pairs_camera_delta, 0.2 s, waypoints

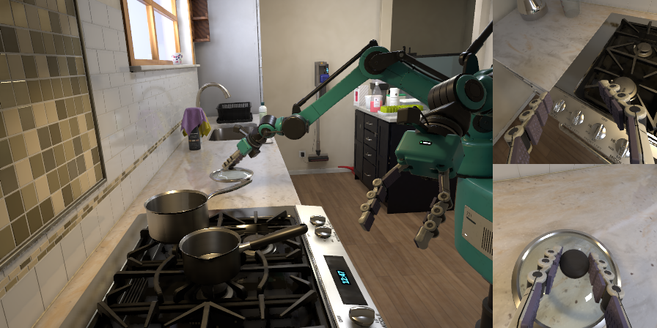R -64 -1 1473, -56 52 65, 63 -24 74, 39. L 214 91 527, -53 79 -32, -67 -16 72, 71. Camera 497, -6 -96 -27

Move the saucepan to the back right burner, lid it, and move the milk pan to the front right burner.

R: position x=-19 y=-19 z=-70 rotation rx=-0.3 ry=-4.3 rz=-1.3 grip=-38 | L: position x=+0 y=+0 z=+0 rotation rx=+0.1 ry=+0.0 rz=+0.0
